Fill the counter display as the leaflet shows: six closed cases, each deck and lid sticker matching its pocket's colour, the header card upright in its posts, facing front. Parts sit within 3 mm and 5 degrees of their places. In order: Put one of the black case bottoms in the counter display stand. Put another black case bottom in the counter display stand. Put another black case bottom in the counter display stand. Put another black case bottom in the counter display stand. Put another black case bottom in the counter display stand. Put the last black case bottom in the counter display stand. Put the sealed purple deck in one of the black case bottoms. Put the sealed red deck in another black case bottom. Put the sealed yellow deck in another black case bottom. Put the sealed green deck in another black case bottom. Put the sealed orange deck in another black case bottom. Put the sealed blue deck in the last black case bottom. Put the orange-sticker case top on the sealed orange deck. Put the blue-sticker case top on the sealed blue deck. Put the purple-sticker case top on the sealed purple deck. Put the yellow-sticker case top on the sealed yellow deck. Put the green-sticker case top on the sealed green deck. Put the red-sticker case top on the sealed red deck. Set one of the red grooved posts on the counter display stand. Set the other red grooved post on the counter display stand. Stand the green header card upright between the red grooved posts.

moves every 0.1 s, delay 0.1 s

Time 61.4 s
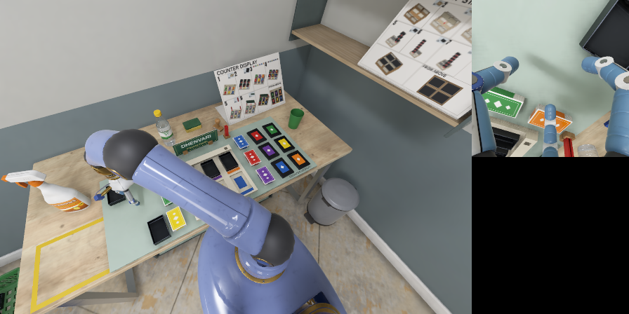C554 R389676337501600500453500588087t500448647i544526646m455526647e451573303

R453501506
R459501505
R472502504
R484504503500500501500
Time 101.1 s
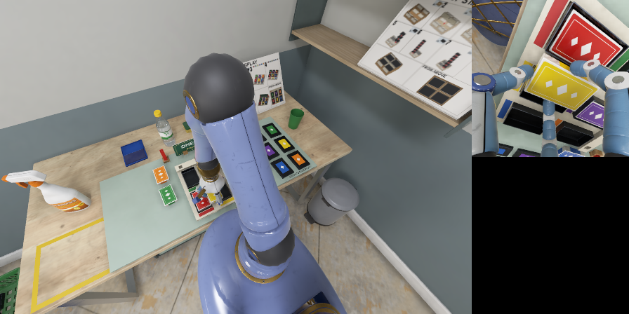C554 R482675335500600500451499587056t500468645i533517646m466517647e497537307

R516503511
R509506506
R503504503
R501501501
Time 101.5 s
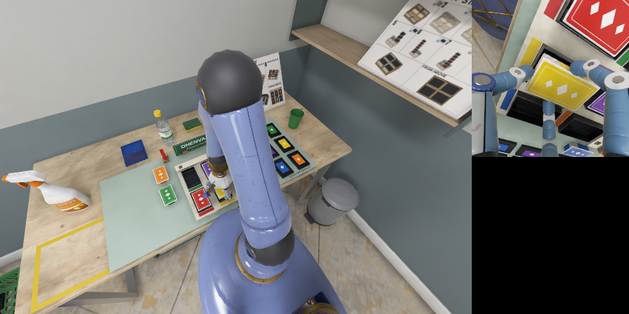C554 R488676339500600501452499588056t500468645i533517646m466517647e499538311

hold
hold
R499502500501500500500
R499504500502500499500
R500504499
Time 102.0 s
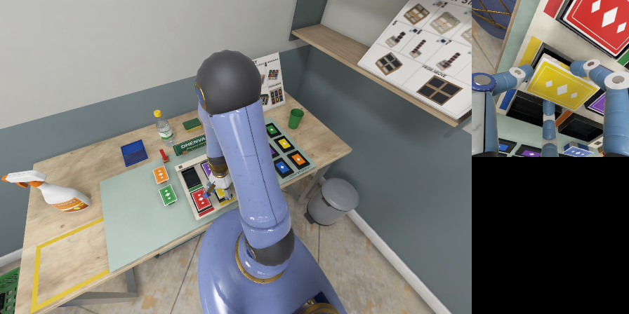C554 R487677339501600502452498588056t500468645i533517646m466517647e497538311

R500504499
R501504500
R500503501t500501500i492499499m508498499
R500502500i497500500m503499500
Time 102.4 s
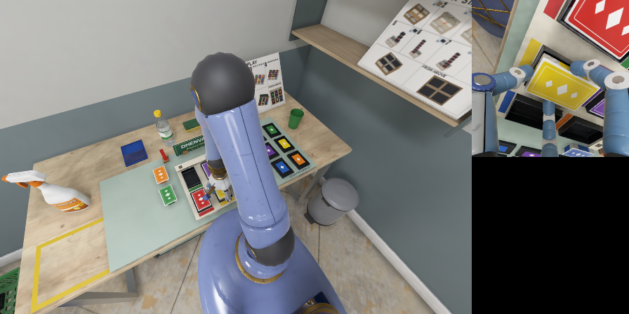C554 R487679339501600502452498588056t500468645i533516646m466517647e496539312

R500501500t500499500i501500500m499500500
Ri502501500m499501500
Rt500498500i502501500m499501500
Rt500497500i503502501m499502500
